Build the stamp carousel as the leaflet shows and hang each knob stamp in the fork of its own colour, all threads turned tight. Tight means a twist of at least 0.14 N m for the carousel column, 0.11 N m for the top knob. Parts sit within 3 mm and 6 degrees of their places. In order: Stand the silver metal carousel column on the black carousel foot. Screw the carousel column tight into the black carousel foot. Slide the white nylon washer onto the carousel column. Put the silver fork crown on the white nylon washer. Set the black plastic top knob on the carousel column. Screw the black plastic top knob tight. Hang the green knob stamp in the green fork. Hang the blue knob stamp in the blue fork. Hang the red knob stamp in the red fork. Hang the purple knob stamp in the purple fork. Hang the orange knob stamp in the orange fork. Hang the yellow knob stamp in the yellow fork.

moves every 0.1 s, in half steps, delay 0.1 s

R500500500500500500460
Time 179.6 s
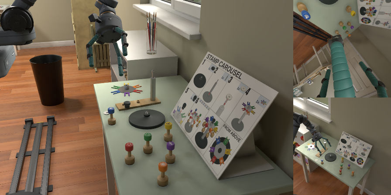C526 R470583484512562422597507521128e425492527

R505502506503498500460
R513506521508496504460
R524514542516490508460
R537522564526486511460
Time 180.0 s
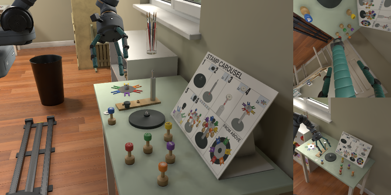C526 R472585488513567427596509525106e425492527

R548526582529482513460
R551528586533480515460
R554528590536480515465
R554528590536480515500
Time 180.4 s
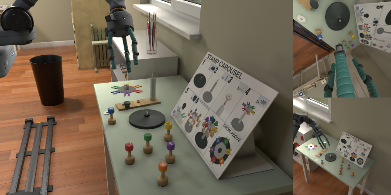C526 R481590504514581443592511538074e427493528

R554528590535478514500
R554528590535478514500
R551528589536480515500
R551528589538480514500
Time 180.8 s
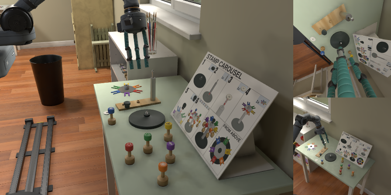C526 R494597526509595471582509556053e436502529

R550526585535480514500
R545522578531482512500
R540520568527486510500
R530516550520490507500
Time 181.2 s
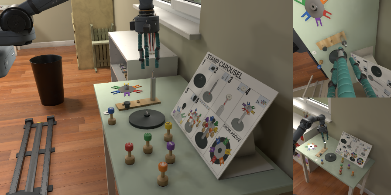C526 R503601543502600493574503567053e446518529

R520510530514492505500
R509504513508496501500
hold
hold
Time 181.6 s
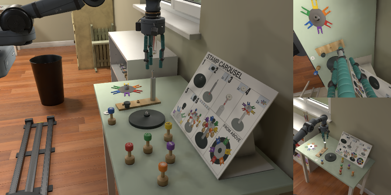C526 R506603547500600500571500570053e449526529

hold
R500518500500500500492
R498536501
R498550501
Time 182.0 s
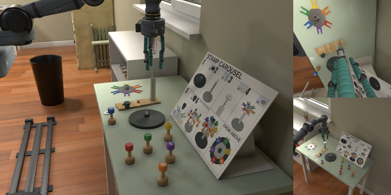C526 R506605547500600500571500570051e449526529

R500558500
R502560499
R503558500
R503548500
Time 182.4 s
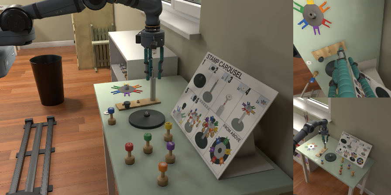C526 R505618547500600500571500570045e450529529

R501538502
R500522500
hold
hold
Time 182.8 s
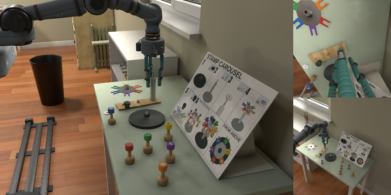C526 R505625547500600500571500570045e451534530

hold
R500500500500500500460
R500500500500500500460
R500500500500500500460
R500498500500500500461
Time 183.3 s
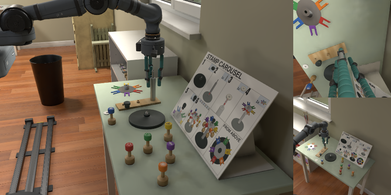C526 R505624547500600500571500570039e451534529

hold
hold
hold
hold
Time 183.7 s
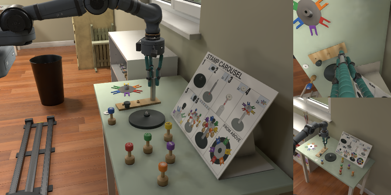C526 R505624547500600500571500570024e451534529

R500498500
R500484500
R499468496
R494456475
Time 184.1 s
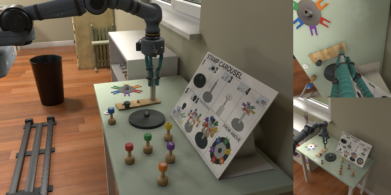C526 R506622547500600500571500570024e451531529

R489456448
R486468421
R483486403
R481496397
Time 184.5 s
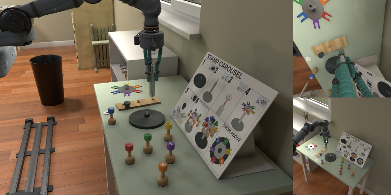C526 R504615537500600500571500570024e449522523

R482496399
R484496400
R484496407
R488496429498500501500
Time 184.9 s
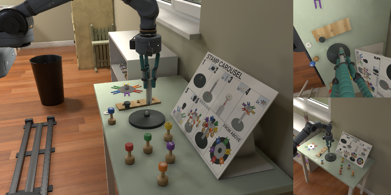C526 R501614515500600500571499570024e448513508

R492496456
R496498481
hold
R500500500
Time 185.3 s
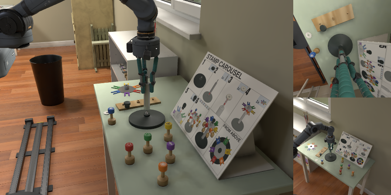C526 R499614504500600500571500570024e447511502

hold
hold
R498500501
R498502501
R500506503
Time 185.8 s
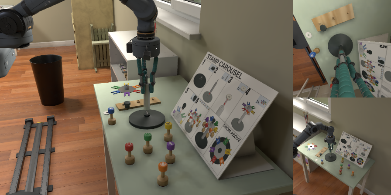C526 R498614504500600500572500570024e447511502

R501510502
R500510500
R500510500
R500508500
